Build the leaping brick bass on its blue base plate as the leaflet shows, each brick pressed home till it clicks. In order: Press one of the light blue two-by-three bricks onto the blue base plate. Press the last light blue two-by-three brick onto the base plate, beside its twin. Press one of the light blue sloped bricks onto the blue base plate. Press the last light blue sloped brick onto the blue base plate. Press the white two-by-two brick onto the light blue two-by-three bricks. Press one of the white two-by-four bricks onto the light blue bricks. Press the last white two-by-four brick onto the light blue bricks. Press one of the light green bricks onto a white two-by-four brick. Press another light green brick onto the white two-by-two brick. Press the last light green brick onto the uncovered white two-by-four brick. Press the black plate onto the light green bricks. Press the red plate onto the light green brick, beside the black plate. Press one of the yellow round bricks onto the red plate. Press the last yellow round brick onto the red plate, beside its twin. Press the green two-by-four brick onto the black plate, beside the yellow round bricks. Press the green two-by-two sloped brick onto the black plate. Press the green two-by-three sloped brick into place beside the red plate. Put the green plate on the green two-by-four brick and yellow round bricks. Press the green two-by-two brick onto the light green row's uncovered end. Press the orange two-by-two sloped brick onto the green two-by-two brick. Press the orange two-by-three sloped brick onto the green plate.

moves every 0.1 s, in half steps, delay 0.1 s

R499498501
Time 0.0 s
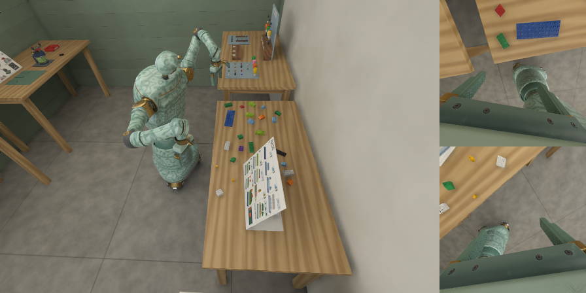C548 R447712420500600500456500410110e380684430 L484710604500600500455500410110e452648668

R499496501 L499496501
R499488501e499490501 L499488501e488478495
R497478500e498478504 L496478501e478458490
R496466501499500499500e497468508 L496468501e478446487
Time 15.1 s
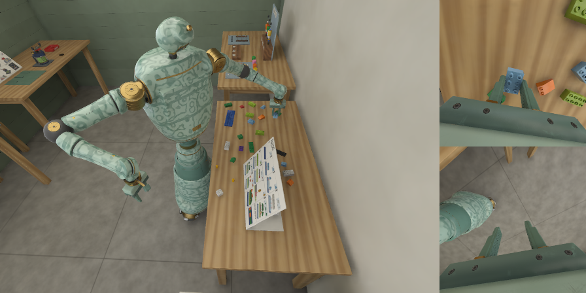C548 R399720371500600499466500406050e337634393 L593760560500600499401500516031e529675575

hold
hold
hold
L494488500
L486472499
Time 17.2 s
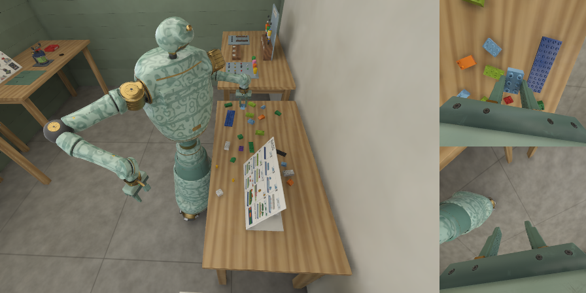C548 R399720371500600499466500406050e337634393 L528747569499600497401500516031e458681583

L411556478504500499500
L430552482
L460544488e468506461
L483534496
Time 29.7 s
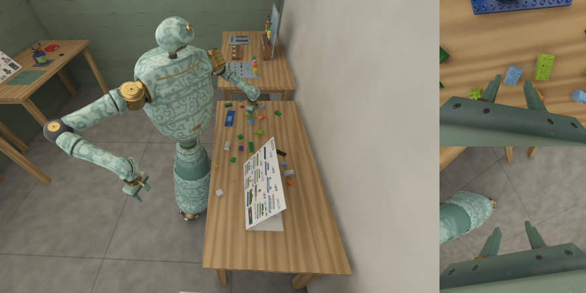C548 R399720371500600499466500406050e337634393 L547760556499600500551500586049e490678591

L505522503500512500500
hold
hold
hold
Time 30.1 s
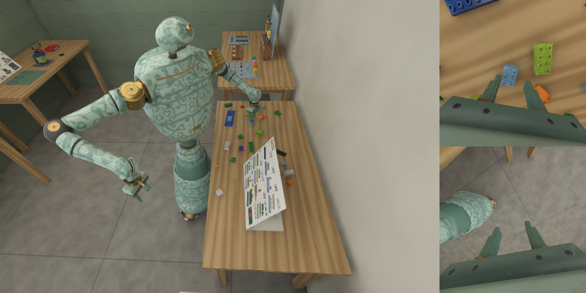C548 R399720371500600500466500406050e337634393 L549764557500600500562500578049e493679590

L495506494
L492514488
L493524493
L497530497e495520486
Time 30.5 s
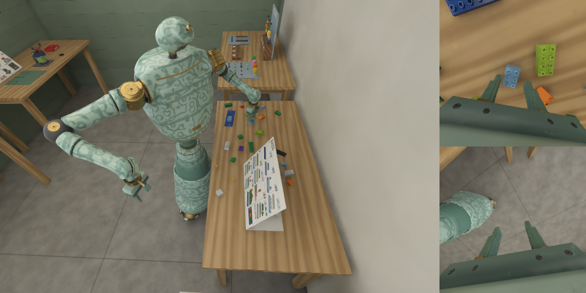C548 R399720371500600499466500406050e337634393 L548766555500600500562500579049e492679589

L500526500
L500518500500500500460
L500508500499500499460
L500502500499500499462
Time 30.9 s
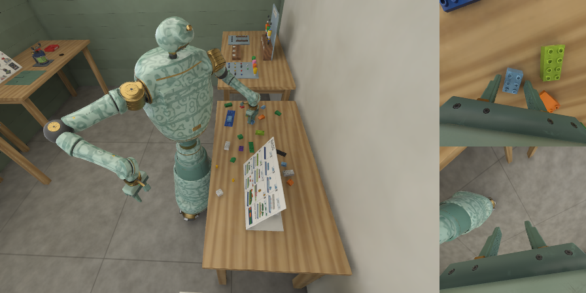C548 R399720371500600500466500406050e337634393 L548771555500600500562500579038e492683587

L500502500500500500500
L500498500
L500486500
L499468501500498500500
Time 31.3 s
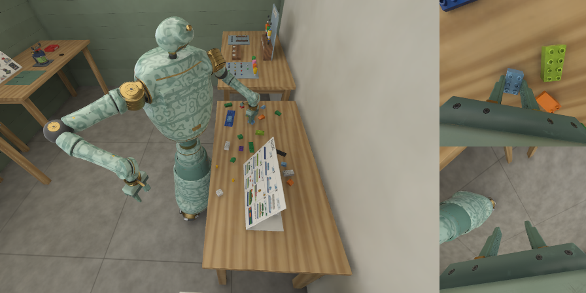C548 R399720371500600500466500406050e337634393 L548771555500600500562500579031e492683587

L493454501500488500500
L486450502500472500500e479482516
L476460503499454501500e464494508
L470474503499438501500e456504499
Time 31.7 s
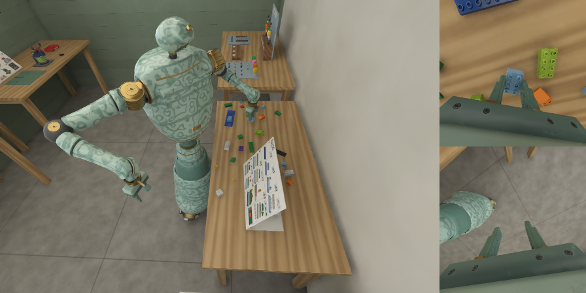C548 R399720371500600499466500406050e337634393 L547763555501600500554500584031e490679590

L467486505500430500500e454508493
L468492507500428500500e454510490
L468492509500428500500e452510489
L468492509499426501500e451512484
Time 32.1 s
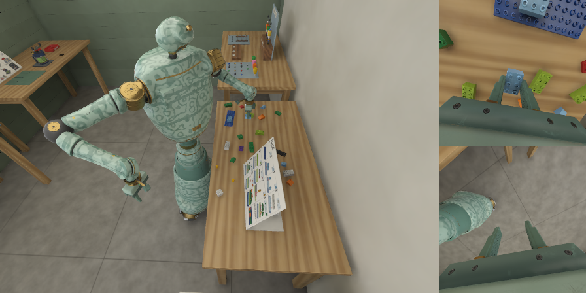C548 R399720371500600499466500406050e337634393 L540759556501600500510500599031e480680589

L467494511500426500500e450512483
L464494511500428500500e449510481
L461494516500428500500e445506480
L456494523499428501500e440502478
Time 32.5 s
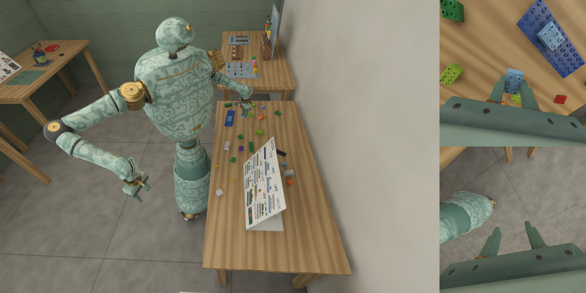C548 R399720371500600499466500406050e337634393 L534758558501600500464500593031e469682586

L449494530499428501500e433496476
L441494536499428501500e425490473
L431496548500428500500e417486464
L423500558500430500500e410494444
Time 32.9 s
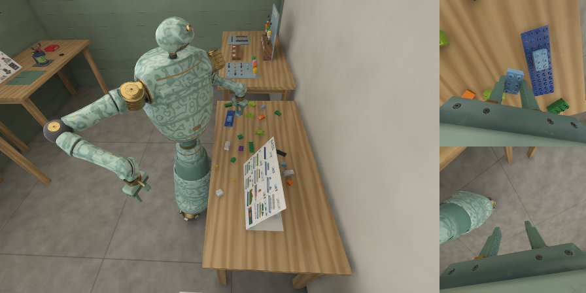C548 R399720371500600499466500406050e337634393 L523756564500600500419500558031e455681581

L430514554500444500500e426500440
L444526542501460501500e453502456
L470534524501480501500e482506476
L490532509e498512486
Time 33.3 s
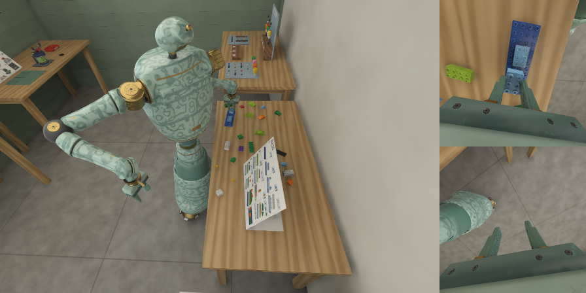C548 R399720370500600499466500406050e337634393 L509759574500600500402500521031e440680571

L500520500500500500500e505510493
hold
hold
hold
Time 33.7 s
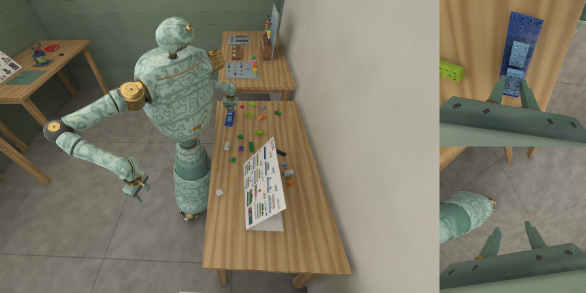C548 R399720371500600500466500406050e337634393 L507763575500600500402500518031e440682569

L500510500
L497518497500498500500
L499520496
L500518497
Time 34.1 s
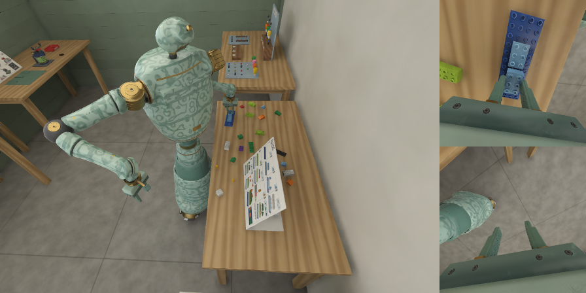C548 R399720371500600499466500406050e337634393 L507766575500600500401500517031e441683569

L501514499
L501510499
L500508497
L500506500
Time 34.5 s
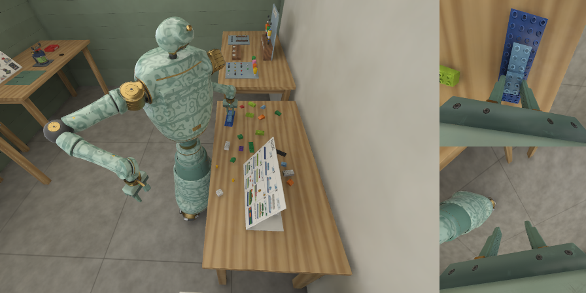C548 R399720371500600500466500406050e337634393 L507768574500600500401500517031e441684568

L500510500
L500514503
L500516500
L500518500
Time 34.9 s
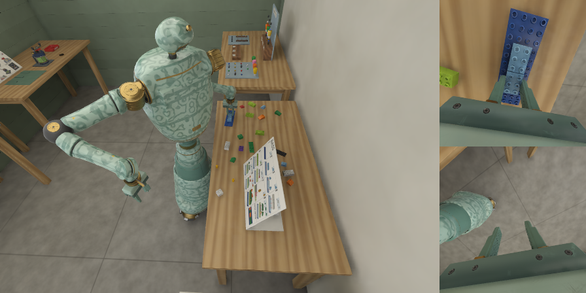C548 R399720370500600500466500406050e337634393 L507769574500600500401500517031e442684568

L499516501
L499514501
L499508501
L500502500
hold
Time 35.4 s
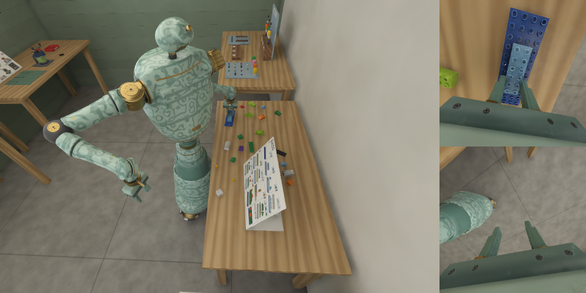C548 R399720370500600500466500406050e337634393 L507770574500600500401500517031e442685568

hold
hold
L499500501500500500514
hold
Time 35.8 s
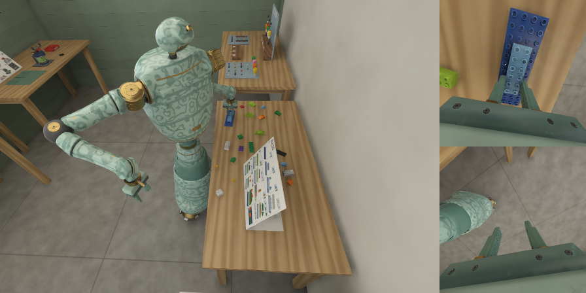C548 R399720370500600500466500406050e337634393 L507770574500600500401500517031e442685568

L500500500
hold
L500492500500500500504
L500476500e493494501
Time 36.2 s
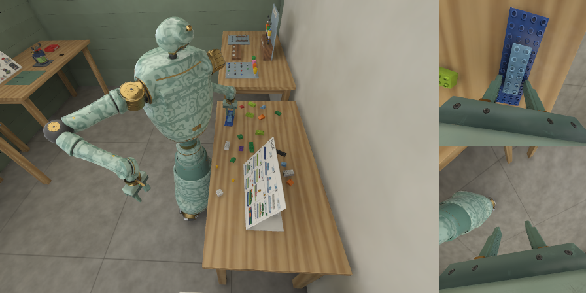C548 R399720371500600500466500406050e337634393 L507770574500600500401500517049e442685568

L512452508500496500500e498488513
L533430522500492500500e514482533
L559426539499486501500e541484555
L583438552497480500500e568490565
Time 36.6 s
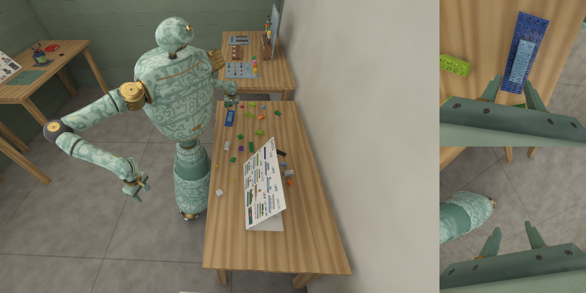C548 R399720370500600500466500406050e337634393 L510761576500600501401500514049e442682571

L601454560497474500500e588498563
L608464562497470500500e603500556
L611472556497464503500e609502545
L616476549499456501500e616502534
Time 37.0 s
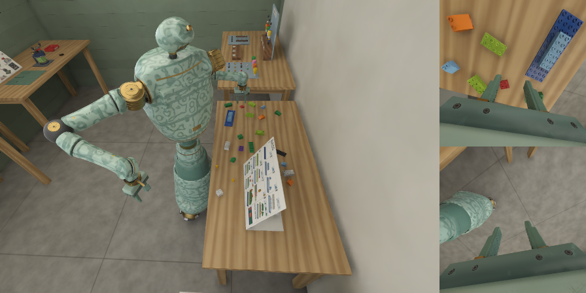C548 R399720371500600500466500406050e337634393 L532749589500600499400500493049e459681583

L622486541500450500500e619504522
L626496533500444500500e623506509
L625512526501442499500e627510492
L621530521504444499500
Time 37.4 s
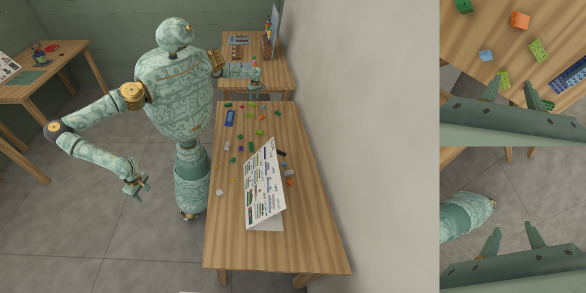C548 R399720371500600500466500406050e337634393 L554747597499600498407498462049e484682588

L604550517504454499500
L579566513503466497500
L548568508503480497500
L521554505
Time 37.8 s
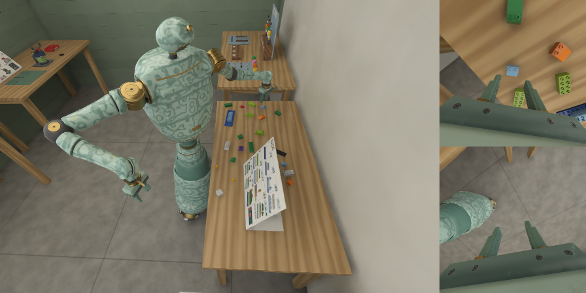C548 R399720371500600500466500406050e337634393 L576756600499600499425499434049e509683582

L504534502
hold
L497506500
hold
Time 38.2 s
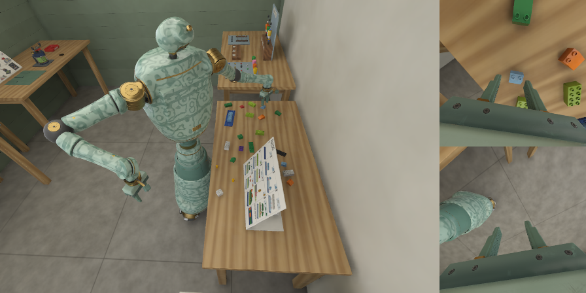C548 R399720371500600500466500406050e337634393 L579764600500600500427500431049e515684578

hold
hold
L490506498500492500500
L483514493499488501500
